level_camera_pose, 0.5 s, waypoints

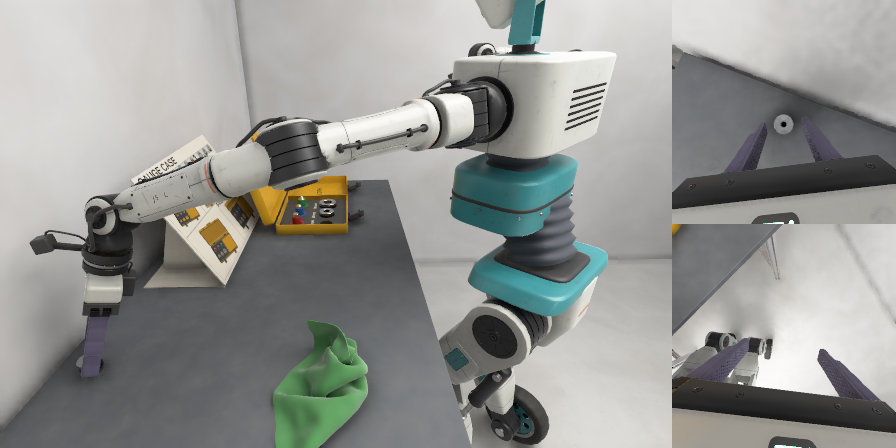R 433 298 1218, 0 100 0, 76 0 65, 128. L -434 464 479, -33 93 -18, -48 0 88, 64. Base. Camera 497, -1 43 90, 100 3 0
R608574555500600500576500565128 L391616370467593482452500588064 B500500500

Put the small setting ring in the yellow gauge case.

L391616370467593482452500588024
